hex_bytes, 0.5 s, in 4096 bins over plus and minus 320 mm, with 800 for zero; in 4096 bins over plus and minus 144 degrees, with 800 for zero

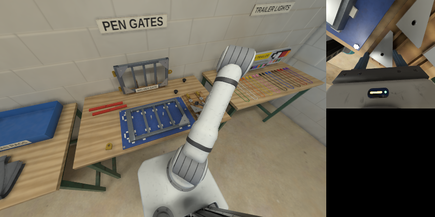R 326 754 503, 0 100 0, 45 0 89, 69. Base. Camera 776, 0 78 63, 100 0 0

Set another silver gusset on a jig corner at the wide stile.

81C7E3762800800800774800800800
